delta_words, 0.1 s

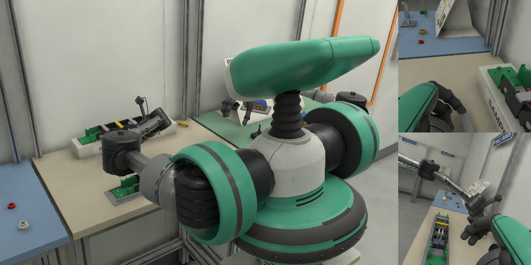R 152 536 1183, -29 80 -53, -84 -47 -26, 69, tips 15 5 125, 23 89 125, 6 89 126, -10 40 66, -22 39 59. L -274 653 1116, -39 80 46, 76 0 65, 32, tips 15 -14 124, 15 -79 125, 7 -44 66, -10 -40 59, -21 -40 53. Base. Camera 1562, 2 45 89, 100 -4 0

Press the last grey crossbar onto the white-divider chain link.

R right 0t500500500i500500500m500499500r500500500l500500500 L right 22 up 23 near 11 cw 7 close 15t500491499i501508499m500500498r500499499l500500499 B500500500
